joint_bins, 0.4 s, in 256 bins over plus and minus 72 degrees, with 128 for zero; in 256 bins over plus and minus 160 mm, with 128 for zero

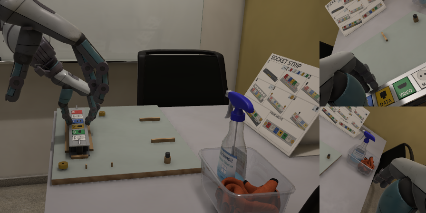R joints 109 71 -40 128 -104 98 -131, 613 -324 313, 0 0 -100, 100 0 0, 119, tips 21 -14 152, 30 130 154, 6 130 155. L joints 137 57 -107 131 51 -76 86, 659 184 74, -1 2 -100, -100 -9 1, 40, tips 21 -29 153, 33 -87 154, 9 -92 154. Torso joints 276. Base. Camera 638 -946 487, 24 92 -31, 97 -24 5

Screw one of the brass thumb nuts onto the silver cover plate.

128 128 128 128 128 128 128 255 128 128 128 128 128 128 128 128 128 128 128 128 128 129 128 128 157 128 135 128 128 121 128 128 123 128 128 128 128 128
